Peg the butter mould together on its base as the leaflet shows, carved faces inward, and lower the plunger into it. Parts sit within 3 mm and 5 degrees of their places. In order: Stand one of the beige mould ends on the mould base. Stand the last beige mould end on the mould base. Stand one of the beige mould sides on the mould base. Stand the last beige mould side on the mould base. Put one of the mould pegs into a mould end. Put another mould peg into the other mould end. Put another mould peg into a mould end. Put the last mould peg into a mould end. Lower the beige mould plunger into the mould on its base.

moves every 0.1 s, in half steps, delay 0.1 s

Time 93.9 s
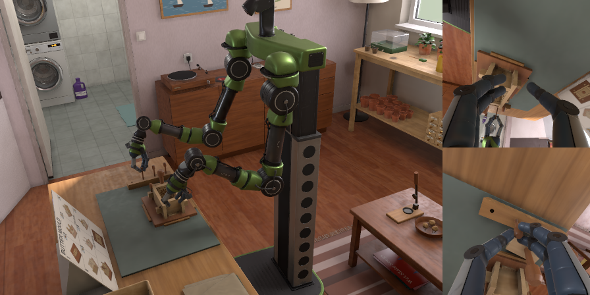C528 R387761703503600504559495581003t500489644i512512646m488508646e478729724 L439747607476592531425503434033t500526646i512475646m488475647e540736620

R510412481
R520406456500492500500
R532412429502488500500
R540422408502484500500
R545434395502484498500
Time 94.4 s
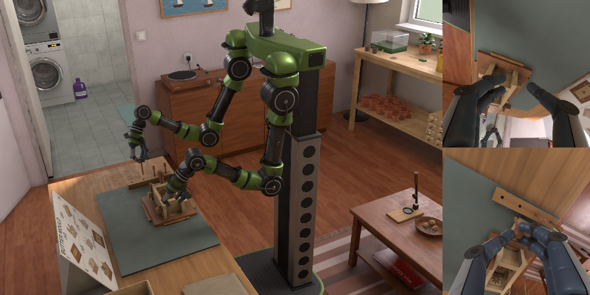C528 R390743694502600504555495584003t500489644i512512646m488507646e474727721 L439747607476592531425503434033t500526646i512475646m488475647e540736620

R548446389500484498500
R550456385500482498500
R551466383500480500500
R551472381500480500500
R551478381500480500500
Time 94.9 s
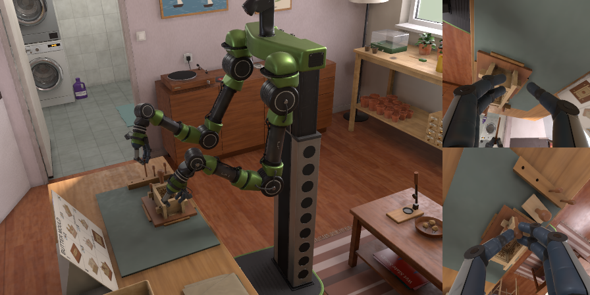C528 R400733670502600506543494590003t500489644i512512646m488507646e472725711 L439747607476592531425503434033t500526646i512475646m488475647e540736620

R553484379500482500500
R553492379500482500500
R553500379498482500500
R551512383498480500500
R550526389500482500500
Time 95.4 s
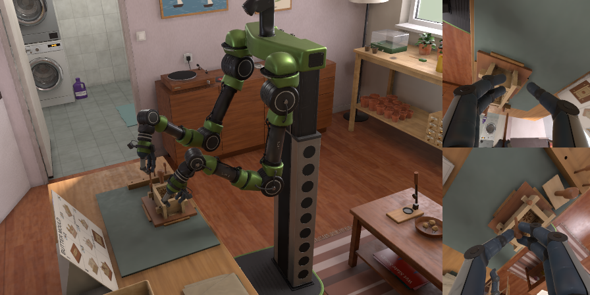C528 R410731644501600506530493595003t500489644i512512646m488507646e473723700 L439747607476592531425503434033t500526646i512475646m488475647e540736620

R540542410500484500500
R530556435
R519562466498494500500
R511560487
R504540500
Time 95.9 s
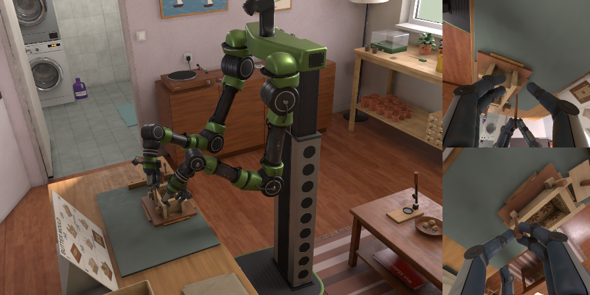C528 R417742628501600507521493597003t500489644i512512646m488507646e477722693 L439747607476592531425503434033t500526646i512475646m488475647e540736620

R502520502
hold
hold
hold
hold
hold
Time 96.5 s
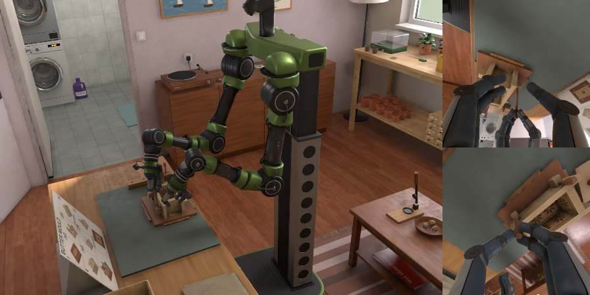C528 R417746627501600506521494598003t500489644i512512646m488507646e479724695 L439747607476592531425503434033t500526646i512475646m488475647e540736620

hold
R500498504
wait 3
R511498505500500498500
R519498508
R519502508
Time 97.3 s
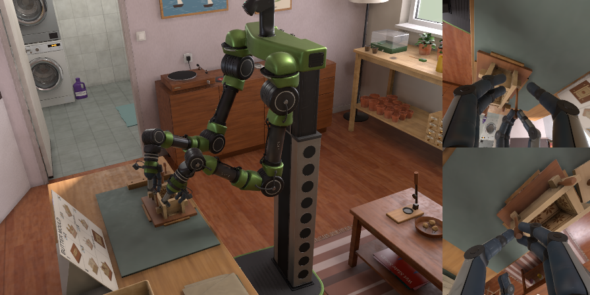C528 R417746628501600506521494598003t500489644i512512646m488507646e479724695 L439747607476592531425503434033t500526646i512475646m488475647e540736620

R511506505
R504510502
R500514502
R500512502
hold
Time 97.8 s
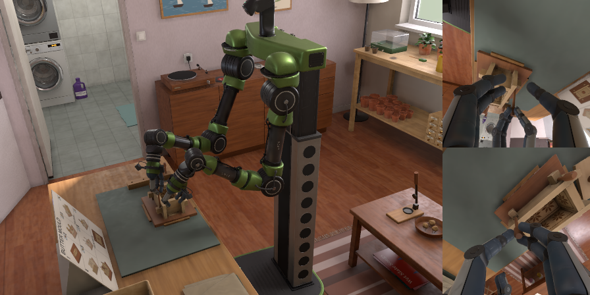C528 R419747628502600506521494598003t500489644i512512646m488507646e480725696 L439747607476592531425503434033t500526646i512475646m488475647e540736620

hold
hold
R502516500t500505498i500492497
R500532500502500498500
R500546500
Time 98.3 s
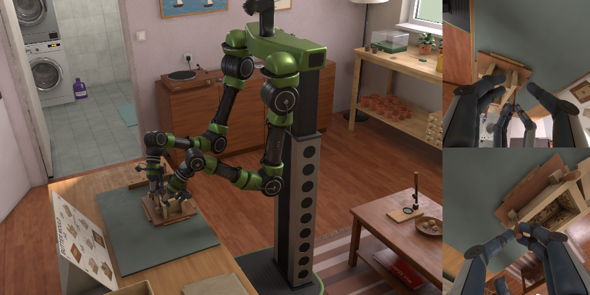C528 R419750628502600506521493598003t500489644i512512646m488507646e481725696 L439747607476592531425503434033t500526646i512475646m488475647e540736620

R500548500
R502540502
R502528502
R502514502
hold
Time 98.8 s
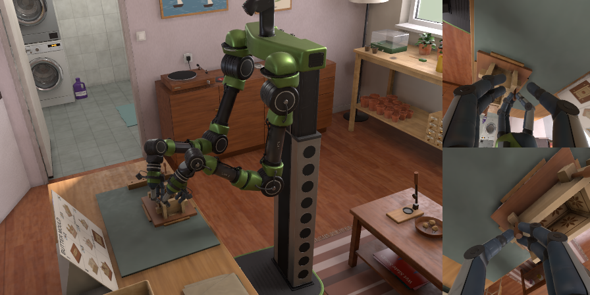C528 R419758628503600507521492598003t500489644i512511646m488507646e482726698 L439747607476592531425503434033t500526646i512475646m488475647e540736620

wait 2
R500500502t500504499i500494498m500497499
Rt500501500i500498500m500499500
Rt500499500i500501500m500501500
R502492502t500498500i500502500m500502500
R502474502t500497500i500503500m500504500
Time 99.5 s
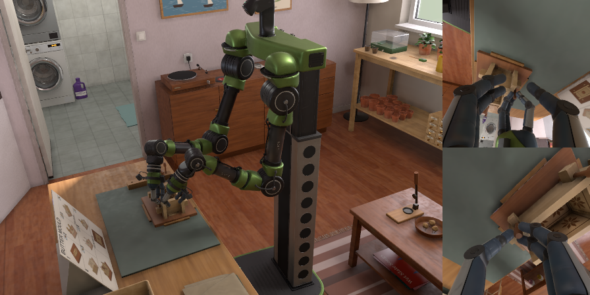C528 R419759628503600507521492598004t500488645i512512647m488507646e482726698 L439747607476592531425503434033t500526646i512475646m488475647e540736620

R501456508t500496500i500504500m500505500
R495446533500506500500t500493500i500507500m500512500
R486450566500514500500i500505500m500509500
R479464600500522500500i500503500
R473482621500526500500
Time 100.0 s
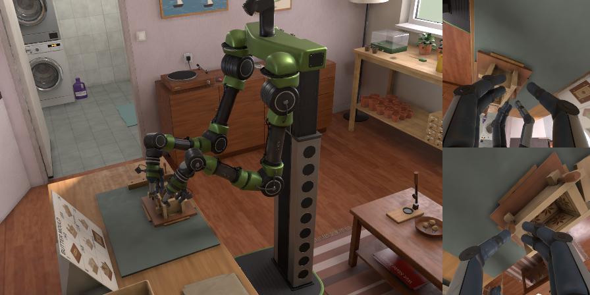C528 R418751633503600507524493597019t500481645i512519647m488517646e481726699 L439747607476592531425503434033t500526646i512475646m488475647e540736620

R472492631500528500500
R470498633500530502500
R470498633500530502500
R470498633500530502500
R470498633500530500500
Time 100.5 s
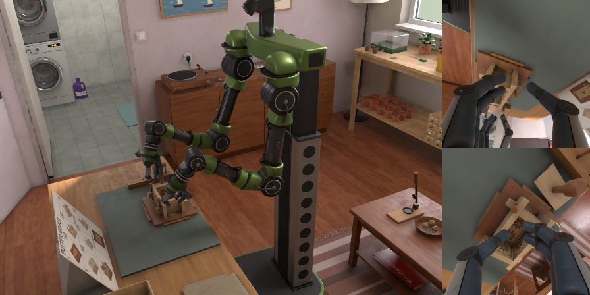C528 R412749660503600505544494590023t500480645i512520647m488519646e485730711 L439747607476592531425503434033t500526646i512475646m488475647e540736620

R470500633500530500500
R470500633502530500500
R470502633502528502500
R470506631502528502500
R471516625500528502500
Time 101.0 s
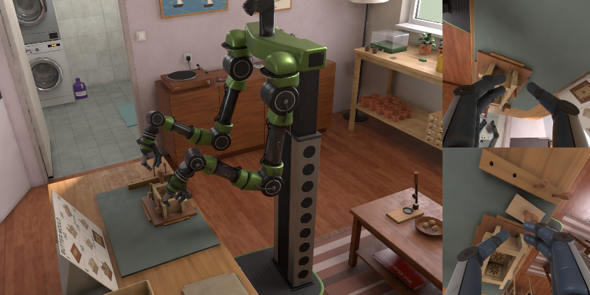C528 R405749689504600504562494578023t500480645i512520647m488519646e487732720 L439747607476592531425503434033t500526646i512475646m488475647e539736620

R479536602500524502500
R485554574500516500500
R492564541
R498560518502504502500
R503542506502502502500
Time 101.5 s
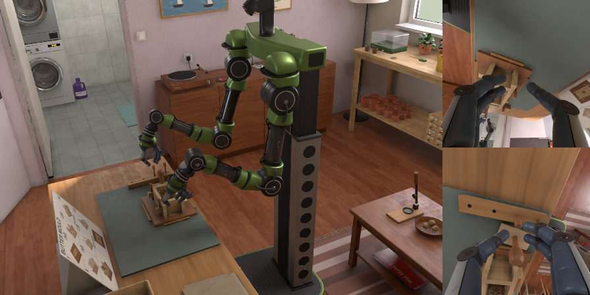C528 R400757709505600502574495568023t500480645i512520647m488519646e490734725 L439747607476592531425503434033t500526646i512475646m488475647e539736620

hold
hold
hold
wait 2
R502498498
hold
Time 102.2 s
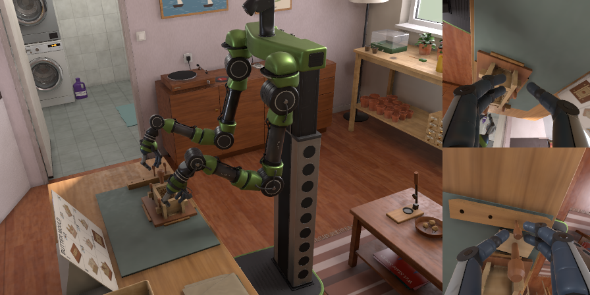C528 R400763710504600503574495567023t500480645i512520647m488519646e492734726 L439747607476592531425503434033t500526646i512475646m488475647e539736620

R502498498
hold
hold
R502500500t500504500i500495500m500496500
hold
Ri500495500
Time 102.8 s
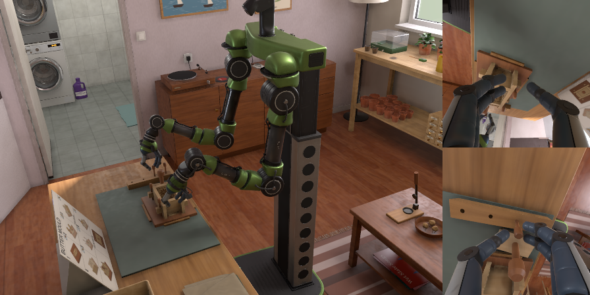C528 R400763709504600503574495567019t500481645i512518647m488518646e492734726 L439747607476592531425503434033t500526646i512475646m488475647e539736620

R502500500t500504501i500495500m500496501
Rt500504500i500495500m500496500
Rt500504500i500495500m500496500
Rt500505500i500495500m500495500
Rt500505500i500495500m500495500
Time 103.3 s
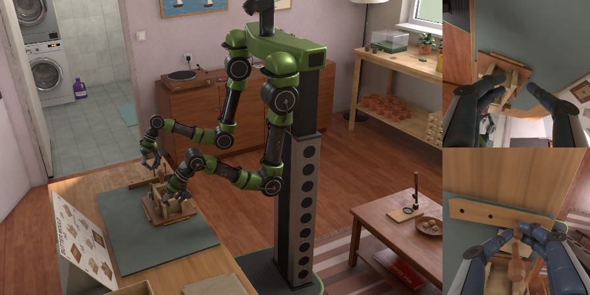C528 R400763709504600503574495567008t500487645i512511647m488513647e492734726 L439747607476592531425503434033t500526646i512475646m488475647e539736620

Rt500501500i500499500m500499500
Rt500503498i500497498m500497498
Rt500506496i500495497m500495497
R502496500t500509496i500494497m500493497
R502478500t500508497
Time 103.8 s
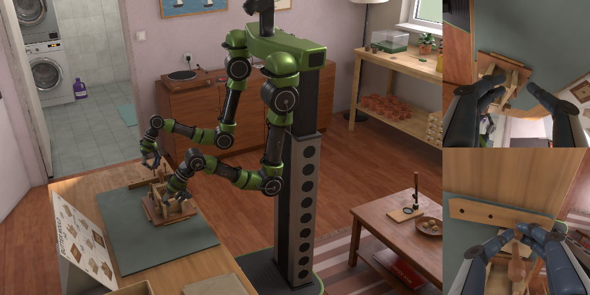C528 R400763709504600503574495567004t500489645i512509646m488511646e492734726 L439747607476592531425503434033t500526646i512475646m488475647e539736620

R504454500
R506426495500498502500
R511406489498496504500
R524392474499492510500
R539386460497490514500
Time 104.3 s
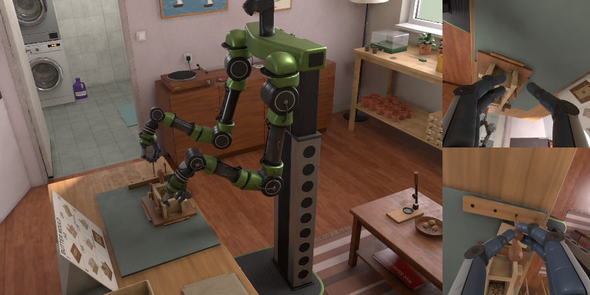C528 R401750708502600503573496568004t500489645i512508646m488511646e489733725 L439747607476592531425503434033t500526646i512475646m488475647e539736620

R551388447498486518500
R559394438496482520500
R568410427498478518500
R575430419497474512500
R580464410500470502500
